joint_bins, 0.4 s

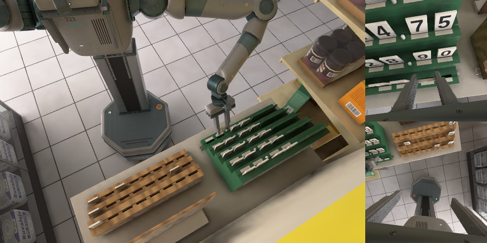R joints 133 10 -80 101 -44 96 -82, 358 54 643, 0 0 -100, 0 -100 0, 128. L joints 46 86 -81 128 36 -57 82, 448 508 113, 41 15 -90, 35 -94 0, 43. Torso joints 829. Base. Camera 867 236 1150, -42 7 -90, 14 99 1

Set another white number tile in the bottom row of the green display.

128 128 128 128 128 128 128 255 123 124 126 122 122 133 131 65 128 128 128 128
